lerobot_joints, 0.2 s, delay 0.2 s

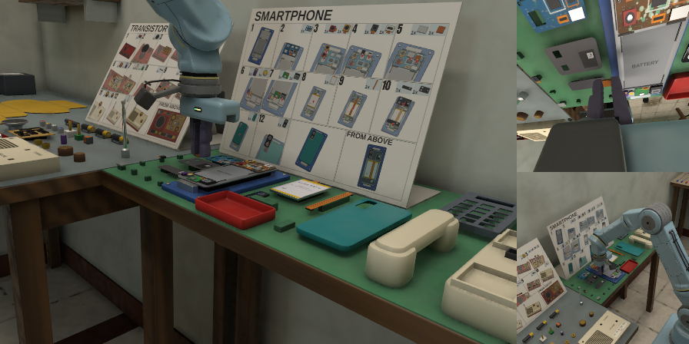R joints 10 30 8 103 -20 56 -14, 557 -31 52, 0 0 -100, 0 -100 0, 11. Torso joints 389. Camera 104 -597 222, 70 66 -28, 69 -72 4
{"j1.pos": 9.6, "j2.pos": 29.8, "j3.pos": 8.2, "j4.pos": 103.0, "j5.pos": -20.0, "j6.pos": 55.7, "j7.pos": -13.8, "grip.pos": 16, "t1.pos": 389.0}

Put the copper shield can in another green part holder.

{"j1.pos": 2.9, "j2.pos": 23.9, "j3.pos": 9.0, "j4.pos": 114.6, "j5.pos": -17.8, "j6.pos": 48.9, "j7.pos": -3.9, "grip.pos": 11, "t1.pos": 389.0}
